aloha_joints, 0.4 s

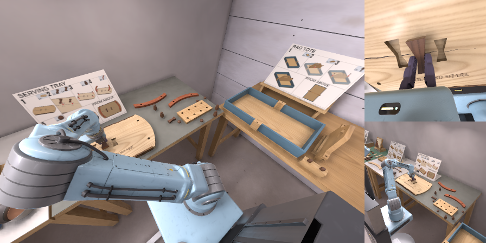R joints -68 48 -57 101 34 55 157, 537 270 64, 20 -1 -98, 0 -100 1, 17. Torso joints 480. Base. Camera 4 140 616, 54 -39 -75, -58 -81 0
[-1.188, 0.833, -0.996, 1.763, 0.588, 0.954, 2.747, 0.24, 0.480, 0.000, 0.000, 0.000]

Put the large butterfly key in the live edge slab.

[-1.189, 0.854, -0.989, 1.746, 0.604, 0.952, 2.765, 0.00, 0.480, 0.000, 0.000, 0.000]
